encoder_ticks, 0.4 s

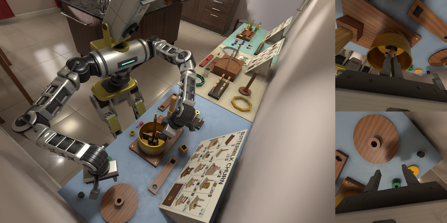R joints 69 60 -64 89 -101 97 51, 473 -365 882, 0 0 -100, -43 -90 0, 58. L joints 104 -5 -118 51 -38 84 74, 467 -61 929, -34 -17 -93, 47 -88 -1, 5. Torso joints 357. Base. Camera 749 -394 1581, -42 52 -74, 68 72 12
2830,2732,1319,3057,904,3150,2627,58,3234,1988,704,2624,1615,3001,2888,5,357,0,0,2048

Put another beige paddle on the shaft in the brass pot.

2830,2732,1319,3057,904,3150,2627,58,3230,1991,702,2628,1612,2992,2891,0,357,0,0,2048
